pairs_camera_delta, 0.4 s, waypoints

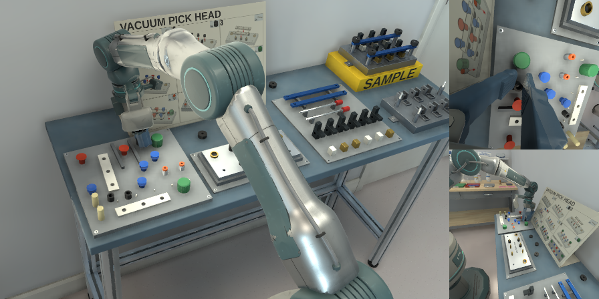R -202 -22 1170, 15 79 60, 34 53 -78, 15. Camera 824, 11 -73 -67

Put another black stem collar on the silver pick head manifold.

position x=+72 y=-21 z=-29 rotation rx=-1.2 ry=+4.2 rz=+3.6 grip=-5
